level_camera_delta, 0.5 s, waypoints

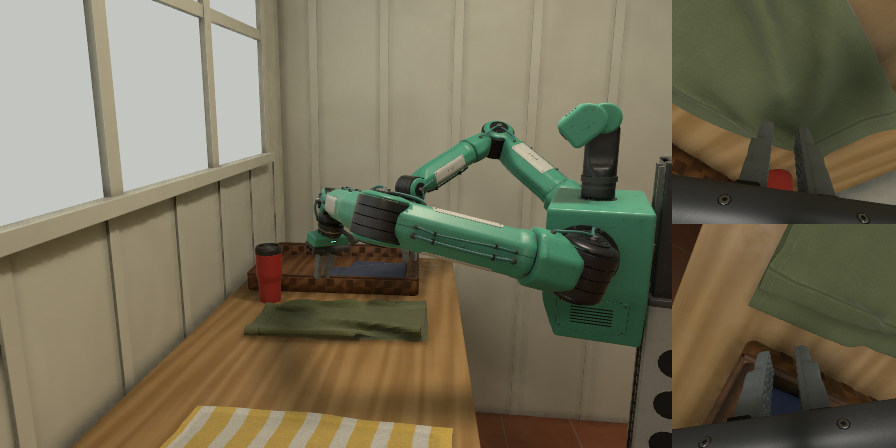R 214 440 1562, 0 100 0, -85 -1 -52, 20. L -43 440 1406, -18 97 16, -83 -7 -55, 20. Base. Camera 585, 0 21 98, 100 1 0

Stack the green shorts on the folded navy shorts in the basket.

R388500465500564500500 L560501421481566489500 B500500500
